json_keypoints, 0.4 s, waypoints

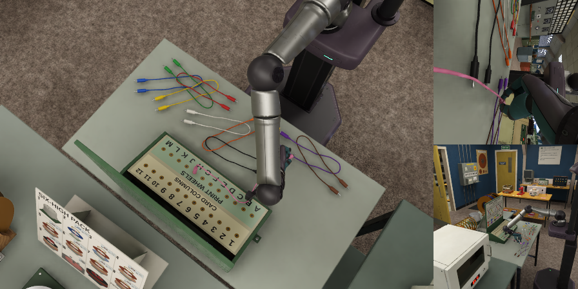R 447 162 859, -60 37 -71, -52 -85 0, 0, tips 13 36 124, 19 56 126, 7 45 63, -10 41 57, -22 41 51. Base. Camera 908 222 2192, -25 -20 -95, -61 80 -1
{"arm": {"points": [519.2, 118.3, 944.5, 452.6, 171.0, 859.1, 442.2, 153.9, 859.1], "thumb": [13.3, 35.6, 123.8], "index": [19.2, 56.4, 126.0], "middle": [6.5, 44.5, 63.3], "ring": [-10.0, 41.2, 56.7], "little": [-21.6, 41.1, 51.5]}, "base": [0.0, 0.0, 0.000]}

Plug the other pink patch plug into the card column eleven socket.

{"arm": {"points": [533.5, 39.7, 1030.4, 494.2, 73.0, 921.6, 485.2, 54.5, 921.1], "thumb": [18.4, 42.7, 121.8], "index": [17.4, 47.3, 123.0], "middle": [6.5, 44.7, 63.4], "ring": [-9.9, 42.7, 55.8], "little": [-21.4, 41.6, 50.9]}}
